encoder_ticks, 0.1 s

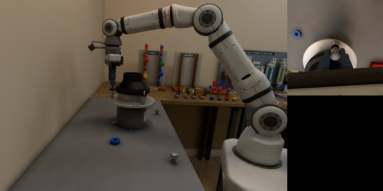R joints -2 32 70 0 78 -39, 674 23 1020, 0 0 -100, 66 -75 0, 25. Torso joints 393. Camera 268 748 1175, 32 -91 -25, -94 -34 6
2024,2413,2840,2051,2940,1602,25,393

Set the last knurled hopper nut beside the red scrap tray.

2024,2411,2839,2050,2944,1280,0,393
